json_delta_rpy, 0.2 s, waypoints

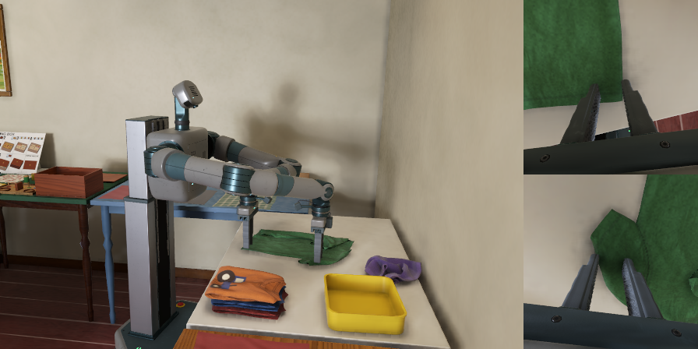R 703 -187 810, 0 0 -100, -3 100 0, 35. L 409 -139 807, 0 0 -100, 3 -100 0, 32. Base. Camera 941 -1720 1472, -28 93 -22, 96 29 2

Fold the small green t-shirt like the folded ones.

{"right": {"position": {"x": -2.9, "y": 0.6, "z": -14.3}}, "left": {"position": {"x": -3.9, "y": 2.4, "z": -13.0}}, "base": {"forward": 0.0, "left": 0.1, "turn_left": 0.0}}
